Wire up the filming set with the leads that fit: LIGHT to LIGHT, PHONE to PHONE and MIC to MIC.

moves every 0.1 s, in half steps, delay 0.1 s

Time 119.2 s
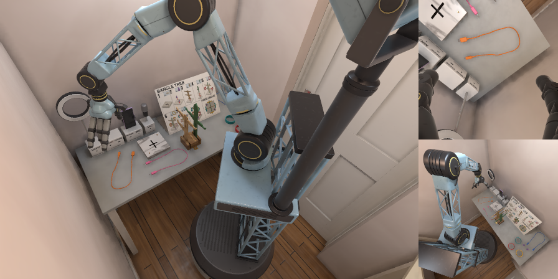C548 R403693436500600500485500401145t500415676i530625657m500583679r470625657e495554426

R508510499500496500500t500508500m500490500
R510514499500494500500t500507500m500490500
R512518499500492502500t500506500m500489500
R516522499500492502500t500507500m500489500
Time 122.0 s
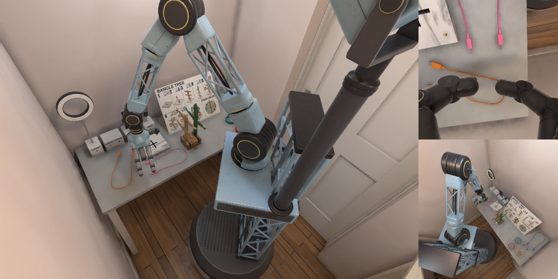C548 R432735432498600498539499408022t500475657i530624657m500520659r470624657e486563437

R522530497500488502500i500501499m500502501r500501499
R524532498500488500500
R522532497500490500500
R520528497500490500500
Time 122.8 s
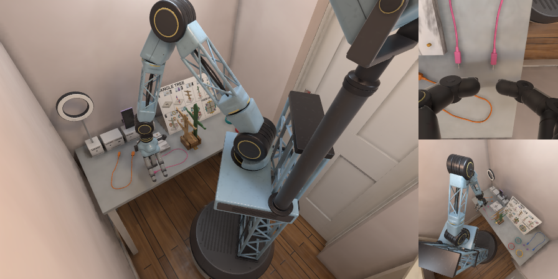C548 R442749431498600498554499416021t500477657i530623659m500521660r470623659e479569438

R512516499500494500500
R510512501500496500500
R508510501
R506508498500498500500
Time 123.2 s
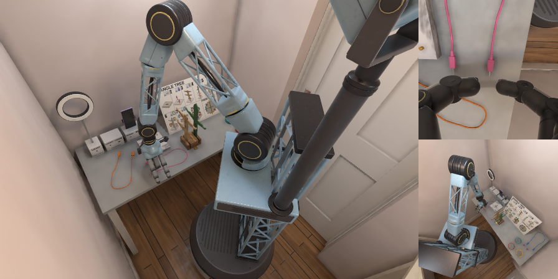C548 R444752431498600497558499419021t500477657i530623659m500521660r470623659e477571437

R504506498500496500500
R502504500
R502502500
hold
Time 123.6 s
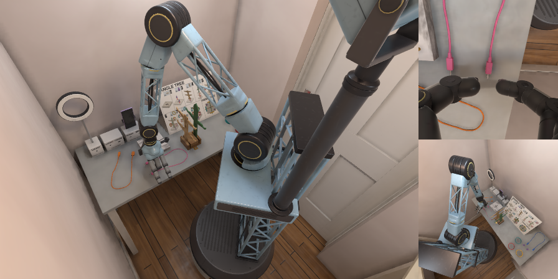C548 R445754431498600497560499420021t500477657i530623659m500521660r470623659e476572437

hold
R500502500
R502516500500502502500
R504534498
R504554498498504500500
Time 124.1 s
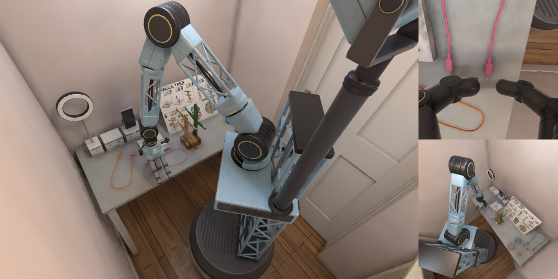C548 R445755431498600497560499420021t500477657i530623659m500521660r470623659e475573436

R506566498500506500500
R506562498500504500500
R502548498500502500500
R502528500
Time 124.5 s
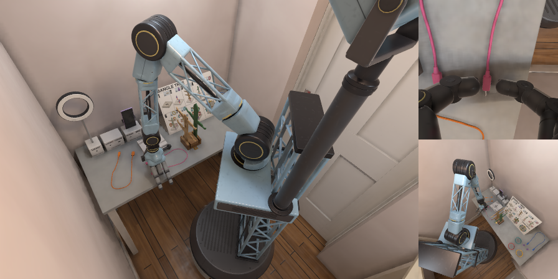C548 R447767430498600497557498418021t500477657i530623659m500521660r470623659e464584434

R500514500
hold
hold
hold
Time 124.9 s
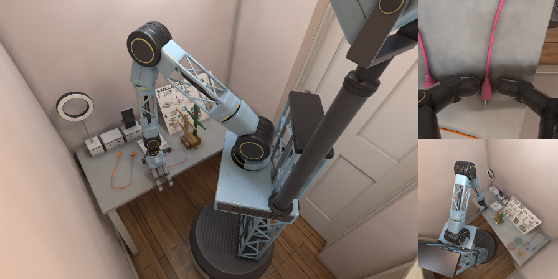C548 R447772430498600497557498418021t500477657i530623659m500521660r470623659e461587433

R502500500
R500504500
R500506500
R500508500
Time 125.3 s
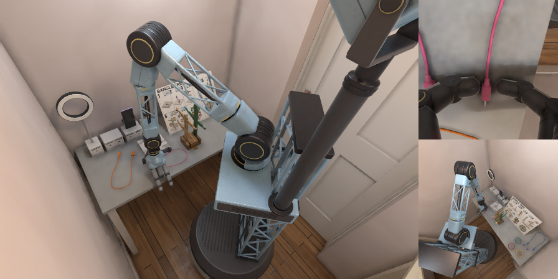C548 R447772430498600497557498418021t500477657i530623659m500521660r470623659e461588433

R500500500
Rt500500501
hold
hold
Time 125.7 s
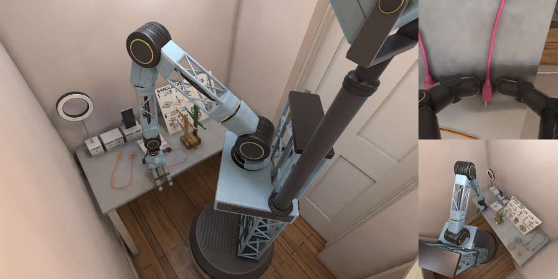C548 R447773430498600497557499418021t500477657i530623659m500521660r470623659e460588432

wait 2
Rt500502500m500498500
R502500500t500505500m500495500
hold
Rt500504500i500502498m500495500r500502498
Rt500503500m500495500
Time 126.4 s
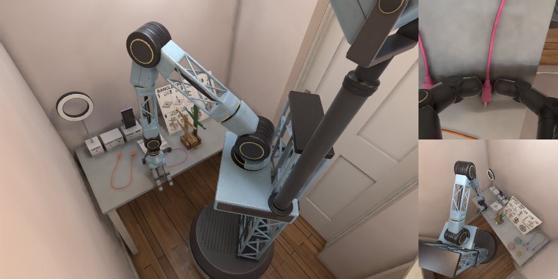C548 R447773430498600497557499418015t500480657i530623659m500518660r470623659e460588432

Rt500503500m500495500
Rt500501498i500501499m500495497r500501499
Rt500506496i500498502m500488493r500498501
Rt500509494i500494505m500484489r500494505
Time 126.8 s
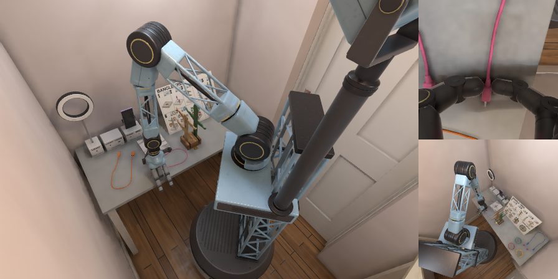C548 R447773430498600497557499418009t500482657i530622660m500514660r470622660e461588433

Rt500506497i500491507m500491495r500491507
Rt500505498i500491507m500492496r500493505
Ri500494504r500495503
Ri500497502
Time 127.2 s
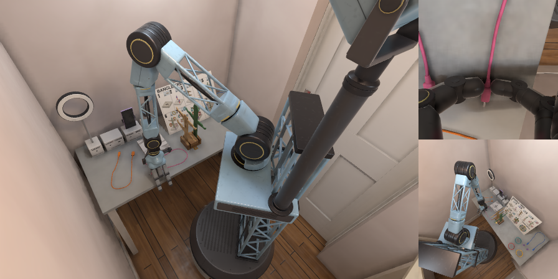C548 R447773430498600497557498418007t500482657i530611669m500513659r470608670e460588433

Rr500501499
Ri500497502
hold
hold
R500490500500504500500
